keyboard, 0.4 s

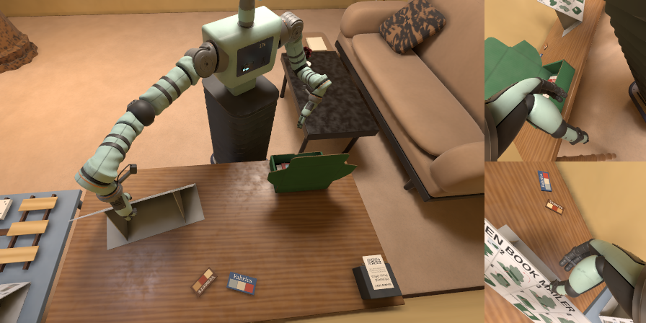R -356 705 282, -19 88 44, 29 48 -83, 30, tips 13 18 105, 18 60 105, 3 60 105. L 332 866 814, 0 100 0, 52 0 85, 67, tips 13 1 105, 18 -79 106, 4 -79 105. Base. Camera 1769, 1 84 54, 100 -2 0

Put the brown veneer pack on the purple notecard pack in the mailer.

R> d1 r2 s1 x1
